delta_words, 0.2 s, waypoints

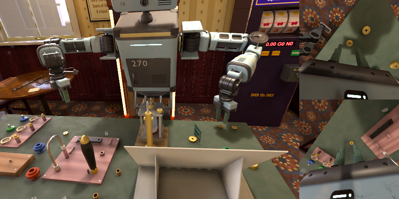R -466 384 758, 0 100 0, 78 0 -63, 26. L 367 522 719, 0 100 0, 38 0 -92, 42. Base. Camera 1346, -2 47 88, 100 5 0

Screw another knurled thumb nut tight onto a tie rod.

L right 1 down 10 near 1
